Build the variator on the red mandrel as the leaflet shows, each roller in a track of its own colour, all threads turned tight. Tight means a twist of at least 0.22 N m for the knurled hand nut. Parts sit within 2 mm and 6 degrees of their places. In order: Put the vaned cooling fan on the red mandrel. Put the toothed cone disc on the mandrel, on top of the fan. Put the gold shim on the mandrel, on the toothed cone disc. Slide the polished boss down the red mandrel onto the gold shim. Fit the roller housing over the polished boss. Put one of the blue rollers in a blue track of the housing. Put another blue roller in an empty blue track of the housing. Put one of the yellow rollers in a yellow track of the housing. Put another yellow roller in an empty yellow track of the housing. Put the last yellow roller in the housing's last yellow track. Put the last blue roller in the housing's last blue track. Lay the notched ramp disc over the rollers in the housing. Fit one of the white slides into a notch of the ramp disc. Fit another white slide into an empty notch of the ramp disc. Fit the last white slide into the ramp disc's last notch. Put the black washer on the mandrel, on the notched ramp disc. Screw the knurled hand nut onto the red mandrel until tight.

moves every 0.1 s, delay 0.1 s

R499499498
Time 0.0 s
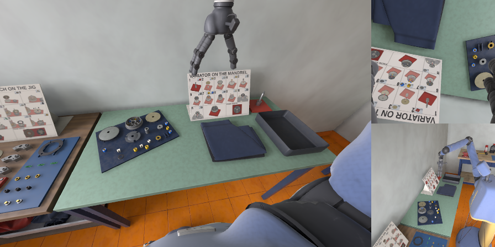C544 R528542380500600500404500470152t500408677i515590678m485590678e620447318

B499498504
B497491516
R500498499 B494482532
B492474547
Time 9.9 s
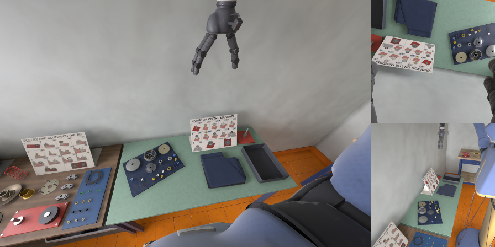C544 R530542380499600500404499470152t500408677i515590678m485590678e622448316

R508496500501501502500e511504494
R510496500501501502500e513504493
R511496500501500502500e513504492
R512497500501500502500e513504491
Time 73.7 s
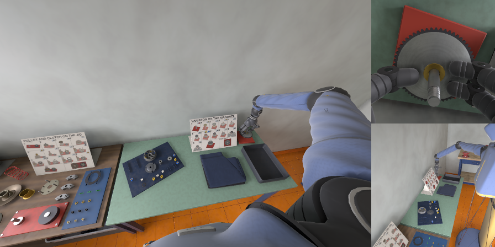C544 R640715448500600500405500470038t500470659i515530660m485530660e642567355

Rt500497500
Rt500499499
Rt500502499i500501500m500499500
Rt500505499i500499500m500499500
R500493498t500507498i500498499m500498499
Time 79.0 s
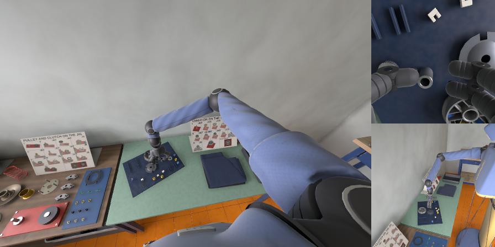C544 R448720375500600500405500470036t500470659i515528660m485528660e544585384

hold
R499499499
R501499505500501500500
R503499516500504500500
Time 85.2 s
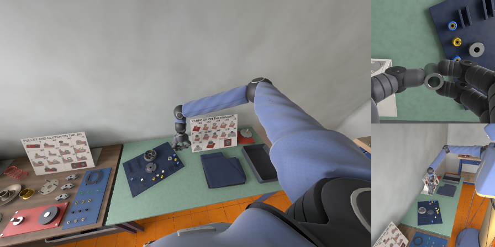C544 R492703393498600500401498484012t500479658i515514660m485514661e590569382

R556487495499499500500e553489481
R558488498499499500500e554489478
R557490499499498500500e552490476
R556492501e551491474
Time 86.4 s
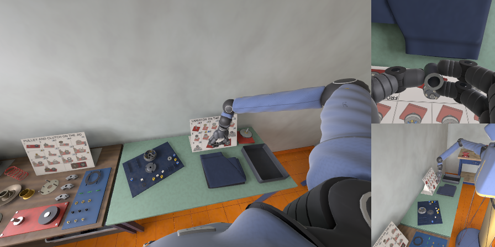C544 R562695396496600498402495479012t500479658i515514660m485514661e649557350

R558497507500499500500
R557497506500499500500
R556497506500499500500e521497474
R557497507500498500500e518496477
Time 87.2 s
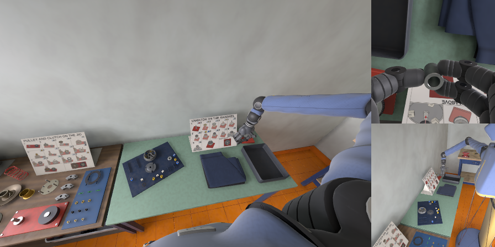C544 R610694405494600497403493475012t500479658i515514660m485514661e668554328

R546498530500499500500
R538497540500498500500
R530497547e477501530
R520497551501499499500e470501541
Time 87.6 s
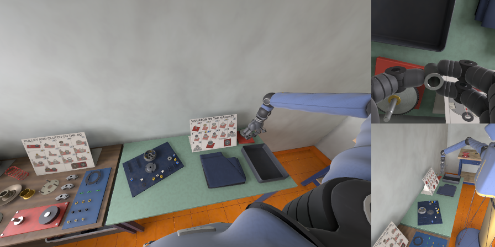C544 R629694417492600496404491473012t500479658i515514660m485514661e666555329

R513496554501499499500
R506497554
R503498548501499500500t500506498i500492495m500492495
R501497539
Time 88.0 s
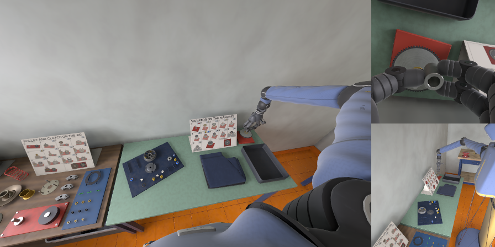C544 R636694439492600496405491472012t500479658i515514660m485514661e654556345

R500497526501499499500
R499497513
hold
hold
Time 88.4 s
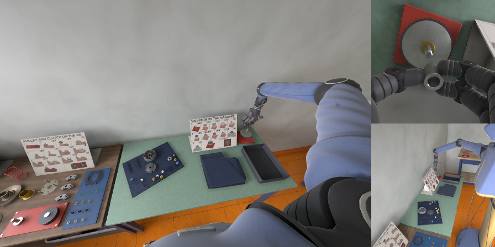C544 R637694452491600496405490470012t500479659i515514660m485513660e643559354

hold
hold
hold
R503501491
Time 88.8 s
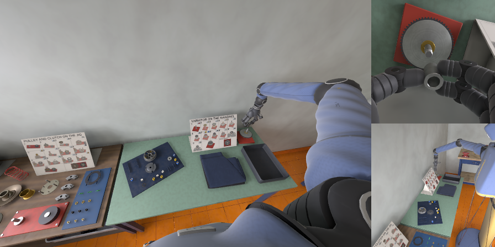C544 R637694452492600496405491470012t500479659i515514660m485513660e643559354

R507504484
R507507485
R503507492
R500507497
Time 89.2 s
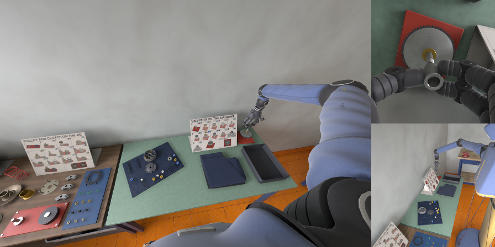C544 R639696448492600497405491470012t500479659i515514660m485513660e647559351

R499505499
R499507499
R499509498500500500500
R500513498
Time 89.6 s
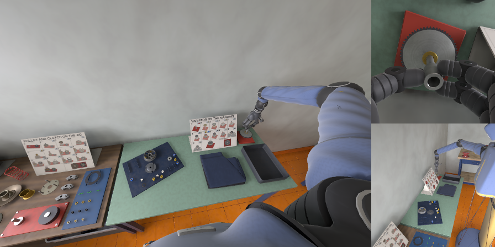C544 R639700448492600496405491470012t500479659i515514660m485513660e646561352

R500515498
R499516498e487514511
R499516499e486513511
R499513499
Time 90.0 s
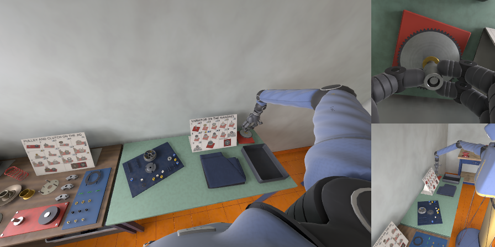C544 R640707448492600496405491470012t500479659i515514660m485513660e643565354

R499510499
R499505498
hold
hold
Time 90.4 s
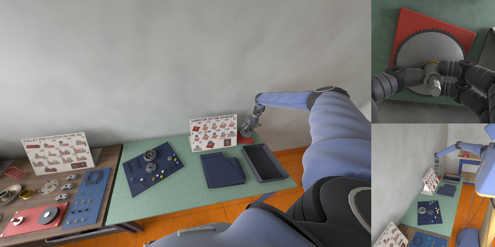C544 R640712448491600496405491470012t500479659i515514660m485513660e642567355

Rt500505499i500494497m500494497
Rt500502500i500498499m500498499
Rt500499500i500501500m500501500
Rt500498500i500502500m500502500
R499499499t500496500i500504500m500504500
Rt500496500i500505500m500505500
Rt500489500i500516500m500515500
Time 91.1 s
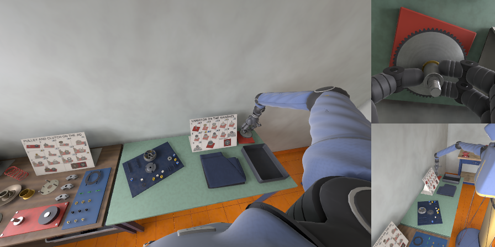C544 R640712448492600496405491470017t500476659i515516660m485515660e641567355

Rt500486504i500522505m500521505
Rt500483514i500526518m500527518
Rt500476517i500522516m500524516
Rt500473512i500524511m500526511
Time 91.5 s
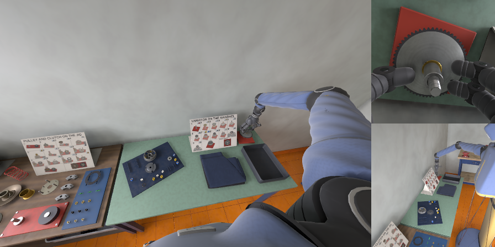C544 R639712448492600496405491470052t500462664i515537667m485535667e641567355

Rt500474505i500522503m500523503
Rt500479501i500517501
Rt500490499
Rt500499499m500503500
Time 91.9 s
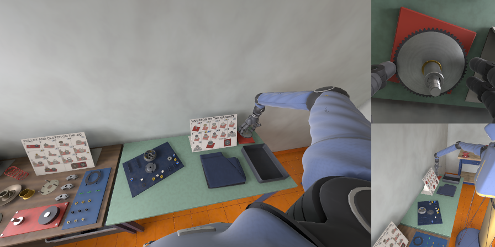C544 R640712448492600496405491470111t500431677i515564678m485564678e641567355

Rt500503500
hold
hold
R500496498
R500487498
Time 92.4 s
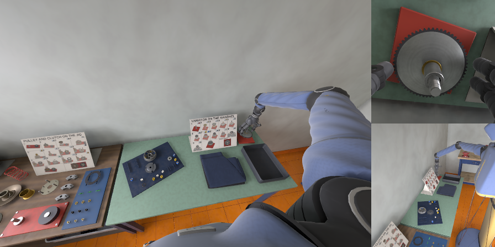C544 R640712448492600496405491470114t500431676i515567678m485567678e641567355

R499475498
R499463498
R498457495
R496460481
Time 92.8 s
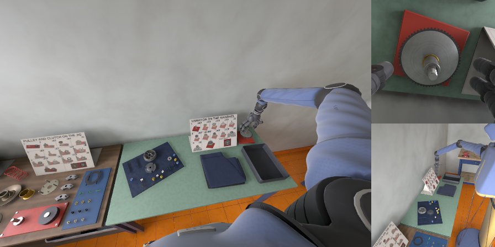C544 R639701447492600497405491470114t500431676i515567678m485567678e645562352

R495471464
R494485450e532490467
R491494445499500500500e529492466
R485499444
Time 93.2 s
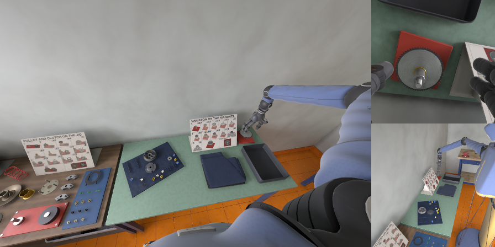C544 R638691432492600497405492470114t500431676i515567678m485567678e658554340

R478499446499500500500
R468500453
R458500461
R451500470500500500500
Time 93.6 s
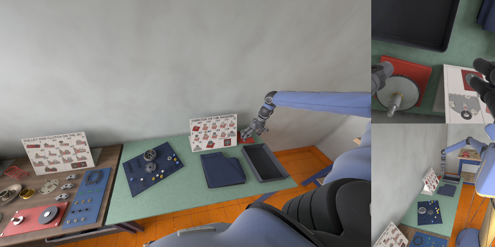C544 R627691412493600497405493470114t500431676i515567678m485567678e669553326

R446500477e494499510
R444500483e488500519
R442500488
R444501489500500500500
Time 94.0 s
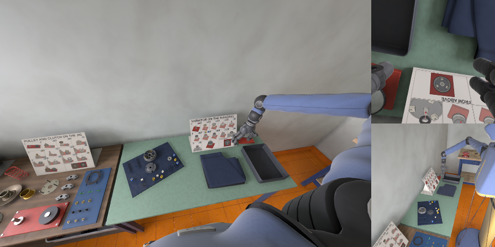C544 R605692404494600498405494470114t500431676i515567678m485567678e668554328

R444500490
R443499491e478502528
R443499491500499500500e475502530
R442499491e472504531
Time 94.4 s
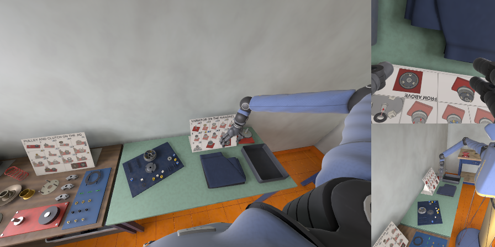C544 R582693400495600498405494470114t500431676i515567678m485567678e660555338

R442499491500500500500e470506531
R443500491e470504530
R444500491500500500500e468504530
R442499491
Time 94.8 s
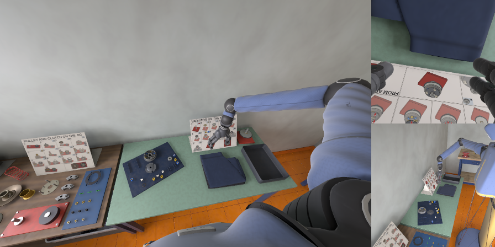C544 R559693396495600498405495470114t500431676i515567678m485567678e648556351

R443499491
R443500491501500500500
R443501491501500499500e457507529
R443502492e453506529
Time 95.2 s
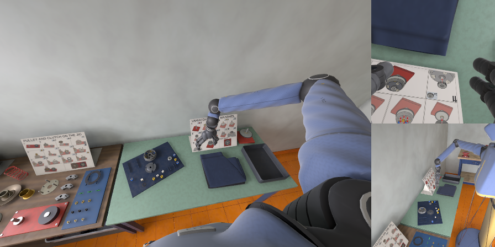C544 R535693393496600498405496470114t500431676i515567678m485567678e633558363

R441503494e453506527
R443504495
R442504496
R442507496501500500500
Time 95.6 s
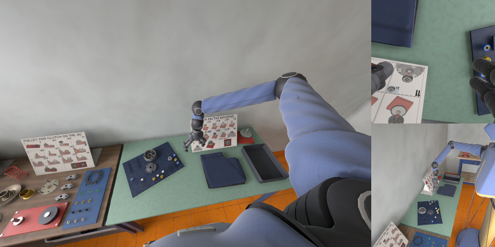C544 R512695390497600498405497470114t500431676i515567678m485567678e613561375

R443507498e447511518
R444509499501500499500e446511516
R443509500e444511514
R444511500e445512511
